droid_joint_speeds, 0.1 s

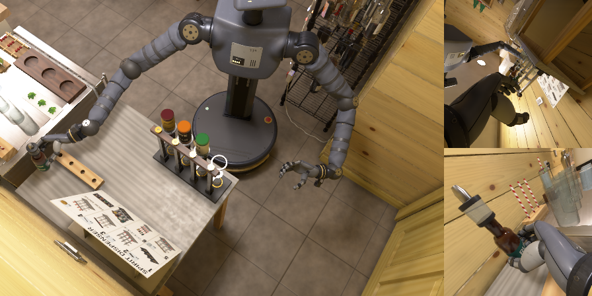R joints 30 51 -17 61 -28 -39 153, 656 -708 119, 92 -25 -31, -20 -96 19, 41, tips 16 19 124, 21 75 125, 4 75 125, -12 73 122, -28 71 110. L joints 12 50 -28 73 -17 75 -36, 519 271 48, 79 -55 28, 57 82 3, 58, tips 15 -10 124, 21 -83 125, 4 -83 125, -12 -83 121, -27 -86 109. Torso joints 619. Base. Camera 1079 31 1463, -42 -4 -91, -19 98 4

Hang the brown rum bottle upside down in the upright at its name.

[-0.78, 0.34, 0.46, 1.03, -0.17, -0.13, -0.21, 0.72, 0.000, 0.000, 0.000, 0.000, 0.000, 0.000, 0.000, 0.000, 0.000, 0.000, 0.000, 0.000, 0.000, 0.000, 0.000, 0.01, -0.01, -0.01, -0.03, 0.00, 0.02, 0.00, 0.40, 0.000, 0.000, 0.000, 0.000, 0.000, 0.000, 0.000, 0.000, 0.000, 0.000, 0.000, 0.000, 0.000, 0.000, 0.000, 0.002, 0.000, 0.000, 0.00]
